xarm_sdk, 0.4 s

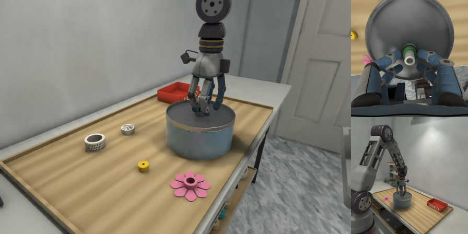R 740 143 131, 0 0 -100, -8 -100 0, 33, tips 18 -24 146, 18 25 146, -18 24 146, -18 -24 147. Base. Camera 509 640 362, 50 -75 -44, -83 -56 1
arm.set_servo_cartesian([740.1, 142.5, 131.3, 179.8, 0.2, -4.7])
arm.set_gripper_position(223)
arm.move_thumb(18.2, -24.5, 146.4)
arm.move_index(18.4, 24.6, 146.4)
arm.move_middle(-18.4, 23.9, 146.3)
arm.move_ring(-18.4, -23.9, 146.6)
base.move(0.0, 0.0, 0.0)

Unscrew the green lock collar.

arm.set_servo_cartesian([745.5, 152.3, 131.1, 179.8, 0.3, -40.1])
arm.set_gripper_position(94)
arm.move_thumb(18.2, -13.7, 146.4)
arm.move_index(18.4, 13.6, 146.4)
arm.move_middle(-18.4, 13.4, 146.3)
arm.move_ring(-18.4, -16.3, 146.6)
